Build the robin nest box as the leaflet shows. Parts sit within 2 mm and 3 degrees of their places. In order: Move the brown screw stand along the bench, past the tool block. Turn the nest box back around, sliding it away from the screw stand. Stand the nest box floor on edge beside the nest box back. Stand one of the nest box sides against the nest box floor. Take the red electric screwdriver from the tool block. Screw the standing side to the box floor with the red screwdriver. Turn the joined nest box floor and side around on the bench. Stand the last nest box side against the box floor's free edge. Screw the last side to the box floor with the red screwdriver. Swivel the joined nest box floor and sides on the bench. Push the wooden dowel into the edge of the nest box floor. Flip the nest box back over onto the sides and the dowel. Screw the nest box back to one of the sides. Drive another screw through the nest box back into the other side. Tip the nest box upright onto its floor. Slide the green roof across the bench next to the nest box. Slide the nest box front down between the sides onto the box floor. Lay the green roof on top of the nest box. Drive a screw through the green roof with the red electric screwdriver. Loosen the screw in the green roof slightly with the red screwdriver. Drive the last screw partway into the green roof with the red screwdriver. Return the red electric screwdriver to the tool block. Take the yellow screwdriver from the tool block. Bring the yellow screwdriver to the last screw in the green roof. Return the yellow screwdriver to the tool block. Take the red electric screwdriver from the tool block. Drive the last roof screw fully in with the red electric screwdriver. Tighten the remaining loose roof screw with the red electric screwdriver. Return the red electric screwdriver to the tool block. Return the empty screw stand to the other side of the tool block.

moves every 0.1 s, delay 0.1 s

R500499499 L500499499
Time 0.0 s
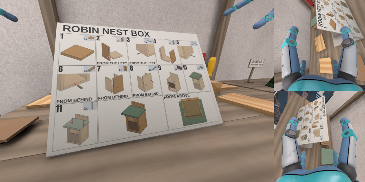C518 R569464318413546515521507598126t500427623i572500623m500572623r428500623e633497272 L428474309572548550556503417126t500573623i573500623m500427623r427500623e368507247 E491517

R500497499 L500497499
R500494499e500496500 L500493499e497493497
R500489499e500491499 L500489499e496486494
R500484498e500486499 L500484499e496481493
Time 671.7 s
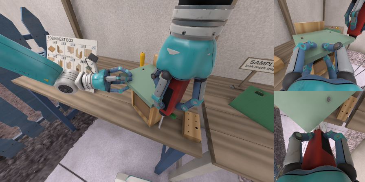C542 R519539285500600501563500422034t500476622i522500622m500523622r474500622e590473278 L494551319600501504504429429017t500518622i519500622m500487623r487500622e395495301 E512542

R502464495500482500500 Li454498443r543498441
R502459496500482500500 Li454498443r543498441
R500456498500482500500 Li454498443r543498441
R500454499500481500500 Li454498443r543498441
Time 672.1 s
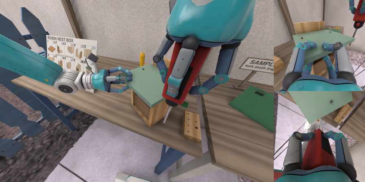C542 R520523283500600501582501443034t500476622i522500622m500523622r474500622e592462277 L494551319600501504504430429017t500518622i519500622m500487623r487500622e395495301 E512542

R498457502500481500500 Li454498443m500543435r543498441
R497463508500482500500 Li454498443r543498441
R496472516500482500500 Li454498443r543498441
R493481524500482500500 Li454498443r543498441
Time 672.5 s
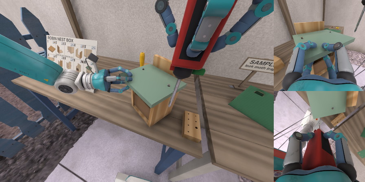C542 R520508285500600501593501465034t500476622i522500622m500523622r474500622e592455277 L494551319600501504504430429017t500518622i519500622m500487623r487500622e395496301 E512542

R491488531500482500500 Li454498443r543498441
R490494538500481500500 Li454498443r543498441
R489498540501481500500 Li454498443r543498441
R489499541501481500500 Li454498443r543498441
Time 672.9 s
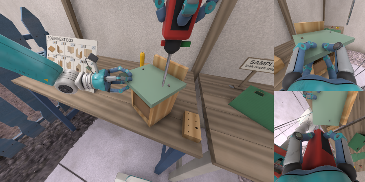C542 R516503301500600500600500495034t500476622i522500622m500523622r474500622e584455279 L494551319600501504504429429017t500518622i519500622m500487623r487500622e395495301 E512542

R490499541501481501500 Li454498443r543498441
R490499542501482501500 Li454498443r543498441
R489499541501482500500 Li454498443r543498441
R489500539501482500500 Li454498443r543498441
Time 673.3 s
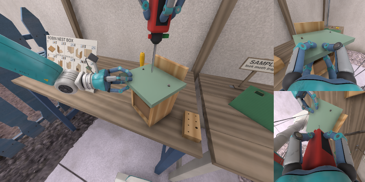C542 R512504319499600500598501521034t500476622i522500622m500523622r474500622e572456281 L494551319600501504504430429017t500518622i519500622m500487623r487500622e395495301 E512542

R490502535501484500500 Li454498443r543498441
R493504528501488500500 Li454498443r543498441
R495506520501492500500 Li454498443r543498441
R497507511501495500500 Li454498443r543498441
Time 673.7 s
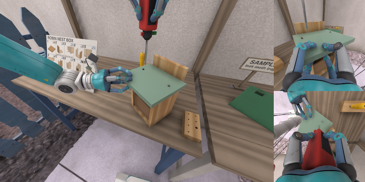C542 R509507333499600499591501541034t500476622i522500622m500523622r474500622e559458282 L494551319600501504504429429017t500518622i519500622m500487623r487500622e395495301 E512542

R498506505 Li454498443r543498441
R499505502 Li454498443r543498441
R499502500 Li454498443r543498441
Li454498443r543498441
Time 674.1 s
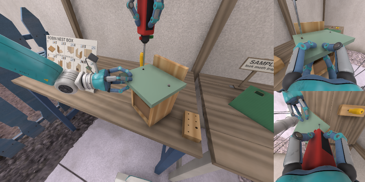C542 R508510336499600500590501544034t500476622i522500622m500523622r474500622e557460282 L494551319600501504504429429017t500518622i519500622m500487623r487500622e395495301 E512542

Li454498443r543498441
Li454498443r543498441
Li454498443r543498441
Li454498443r543498441
R500498499 Li454498443r543498441
R500499499 Li454498443r543498441
R500500499 Li454498443r543498441
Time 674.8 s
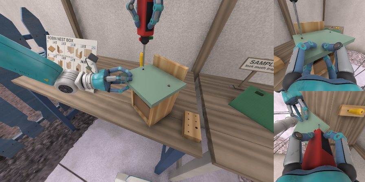C542 R508510336499600500590501544034t500476622i522500622m500523622r474500622e557460282 L494551319600501504504429429017t500518622i519500622m500487623r487500622e395495301 E512542

R500501499 Li454498443r543498441
R500502499 Li454498443r543498441
R500501499 Li454498443r543498441
R500501498 Li454498443r543498441
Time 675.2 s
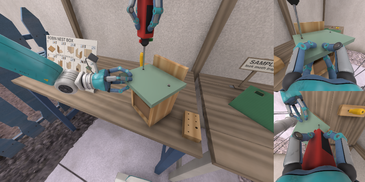C542 R508512336499600500590501544034t500476622i522500622m500523622r474500622e557460282 L494551319600501504504429429017t500518622i519500622m500487623r487500622e395495301 E512542

R500501498 Li454498443r543498441
R500501499 Li454498443r543498441
R500501499 Li454498443r543498441
R500497499 L500498499i454498443r543498441
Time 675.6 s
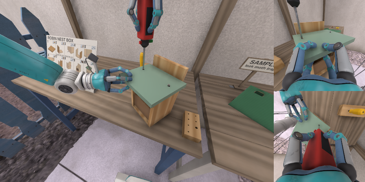C542 R508513336499600500590501544034t500476622i522500622m500523622r474500622e557461282 L494551319600501504504430429017t500518622i519500622m500487623r487500622e395496301 E512542

Li454498443r543498441
R500498499 Li454498443r543498441
Li454498443r543498441
Li454498443r543498441
Li454498443r543498441
Li454498443r543498441
R500500499 Li454498443r543498441
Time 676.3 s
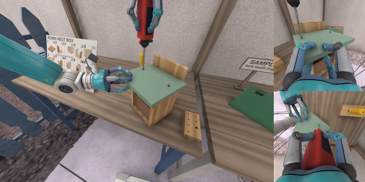C542 R508513336499600500590501544034t500476622i522500622m500523622r474500622e557461282 L494551319600501504504430429017t500518622i519500622m500487623r487500622e395496301 E512542

R500503499 Li454498443r543498441
R500506498 Li454498443r543498441
R500508499 Li454498443r543498441
R500509499 Li454498443r543498441
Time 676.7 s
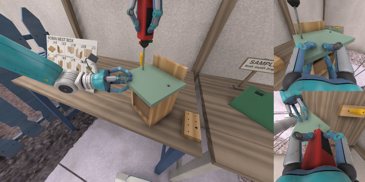C542 R508513336499600500590501544034t500476622i522500622m500523622r474500622e558461282 L494551319600501504504430429017t500518622i519500622m500487623r487500622e395496301 E512542

Li454498443r543498441
Li454498443r543498441
Li454498443r543498441
Li454498443r543498441
R500510499 Li454498443r543498441
